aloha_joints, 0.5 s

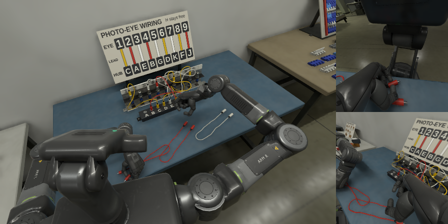R joints 90 75 -73 104 120 -66 0, 434 -269 164, -27 38 -88, 82 57 0, 10, tips 18 29 106, 18 65 107, 6 43 74, -10 41 66, -21 39 60. L joints 79 17 -88 103 112 -92 -44, 259 30 -1, -19 45 -87, 77 61 15, 2, tips 19 -34 106, 18 -57 107, 6 -44 69, -10 -40 61, -21 -40 55. Torso joints 244. Base. Camera -99 -124 785, 67 -10 -74, -21 -98 -6
[1.374, 0.294, -1.543, 1.792, 1.958, -1.609, -0.766, 0.02, 0.019, -0.034, 0.106, 0.018, -0.057, 0.107, 0.006, -0.044, 0.069, -0.010, -0.040, 0.061, -0.021, -0.040, 0.055, 1.569, 1.312, -1.279, 1.807, 2.097, -1.161, -0.005, 0.10, 0.018, 0.029, 0.106, 0.018, 0.065, 0.107, 0.006, 0.043, 0.074, -0.010, 0.041, 0.066, -0.021, 0.039, 0.060, 0.244, 0.000, 0.000, 0.000]

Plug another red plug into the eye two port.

[1.385, 0.291, -1.532, 1.803, 1.973, -1.614, -0.748, 0.00, 0.020, -0.052, 0.095, 0.022, -0.040, 0.095, 0.007, -0.044, 0.063, -0.010, -0.041, 0.058, -0.021, -0.041, 0.051, 1.569, 1.313, -1.279, 1.809, 2.096, -1.160, -0.004, 0.10, 0.018, 0.029, 0.106, 0.018, 0.065, 0.107, 0.006, 0.043, 0.074, -0.010, 0.041, 0.065, -0.021, 0.039, 0.060, 0.244, 0.000, 0.000, 0.000]
